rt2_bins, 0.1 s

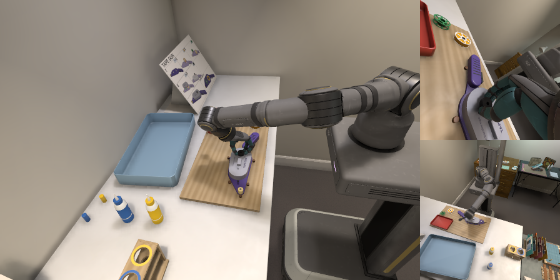R 473 31 59, 0 0 -100, -87 -50 0, 19, tips 13 23 104, 17 55 105, 3 56 105. Base. Camera 372 649 662, 25 -72 -65, -96 -25 -9

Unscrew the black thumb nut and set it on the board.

0 128 128 128 128 129 171 242 128 128 128 128 128 128 128 128 128 128 128 128
